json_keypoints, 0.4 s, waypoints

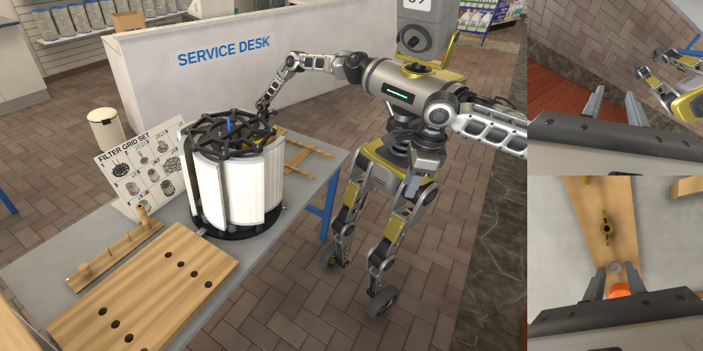R 180 -658 -4, 0 0 -100, -36 93 0, 35. L 337 242 392, 0 0 -100, -77 -64 0, 39. Base. Camera 945 510 887, -42 -65 -63, -83 55 0
{"right": {"points": [179.8, -658.1, 116.2, 189.4, -683.8, -3.8, 169.9, -632.4, -3.8]}, "left": {"points": [337.3, 241.3, 511.6, 314.8, 222.9, 391.6, 359.9, 260.6, 391.7]}, "base": [0.0, 0.0, 0.000]}

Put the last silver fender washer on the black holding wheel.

{"right": {"points": [179.7, -657.9, 109.5, 189.5, -683.7, -10.4, 170.0, -632.4, -10.5]}, "left": {"points": [337.2, 241.5, 511.6, 314.7, 223.1, 391.5, 359.7, 260.7, 391.6]}}
